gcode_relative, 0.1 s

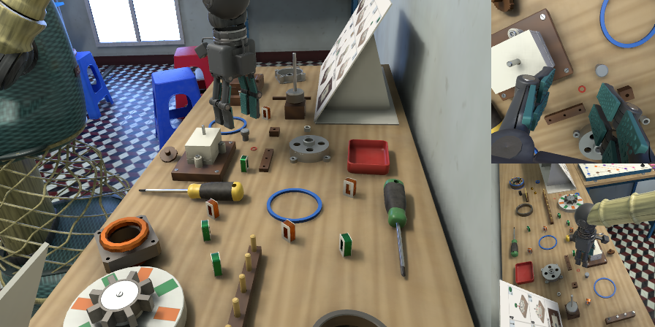R 642 -569 88, -1 0 -100, 86 51 -1, 56. Camera 562 -1341 423, 10 86 -51, 98 -16 -8

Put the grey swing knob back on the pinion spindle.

G91 G1 X3.8 Y9.7 Z-0.4 A-0.1 B-0.2 C8.5 S56.0
